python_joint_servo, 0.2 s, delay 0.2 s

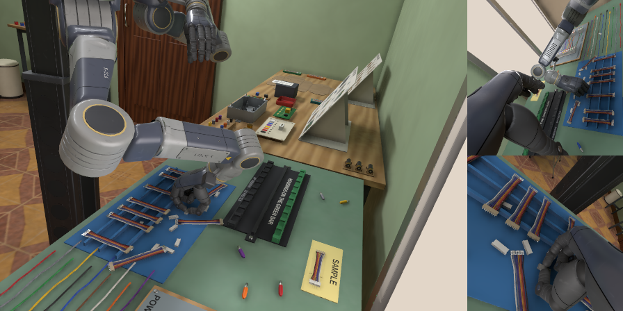R joints 58 63 -105 87 94 -98 -126, 319 -235 -1, -2 1 -100, -94 33 2, 0, tips 17 36 106, 19 55 108, 6 44 72, -10 41 64, -21 39 58. L joints 46 74 -43 142 97 -83 23, 252 39 319, 9 -24 -97, -33 91 -26, 96, tips 15 12 123, 21 -106 124, 4 -106 125, -13 -107 122, -28 -104 102. Torso joints 580. Base. Camera 437 -889 490, -4 90 -44, 99 10 12
right.servo_j([1.007, 1.103, -1.826, 1.522, 1.641, -1.712, -2.201])
right.gripper.move(0.000)
right.move_thumb(0.017, 0.036, 0.106)
right.move_index(0.019, 0.055, 0.108)
right.move_middle(0.006, 0.044, 0.072)
right.move_ring(-0.010, 0.041, 0.064)
right.move_little(-0.021, 0.039, 0.058)
left.servo_j([0.810, 1.290, -0.755, 2.482, 1.686, -1.452, 0.396])
left.gripper.move(0.096)
left.move_thumb(0.015, 0.012, 0.123)
left.move_index(0.021, -0.106, 0.124)
left.move_middle(0.004, -0.106, 0.125)
left.move_ring(-0.013, -0.107, 0.122)
left.move_little(-0.028, -0.104, 0.102)
torso.move(0.580)
base.move(0.000, 0.000, 0.000)

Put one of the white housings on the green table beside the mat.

right.servo_j([1.007, 1.106, -1.823, 1.524, 1.644, -1.715, -2.199])
right.move_thumb(0.018, 0.038, 0.105)
right.move_index(0.019, 0.052, 0.107)
right.move_middle(0.006, 0.044, 0.069)
right.move_ring(-0.010, 0.042, 0.060)
right.move_little(-0.021, 0.040, 0.055)
